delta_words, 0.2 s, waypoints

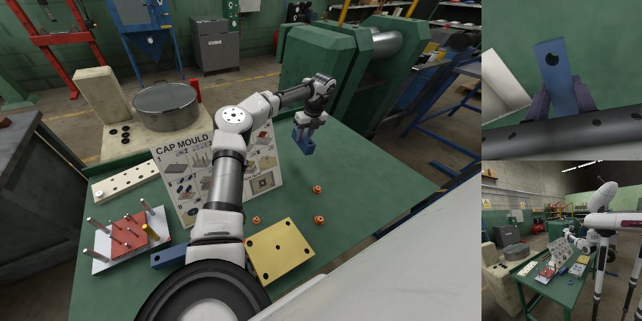R 264 465 565, 0 100 1, 97 0 25, 34. Base. Head -26 47. Camera 606, 0 73 68, 100 0 0

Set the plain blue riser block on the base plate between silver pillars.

R up 11 near 1 tipaway 0 close 34
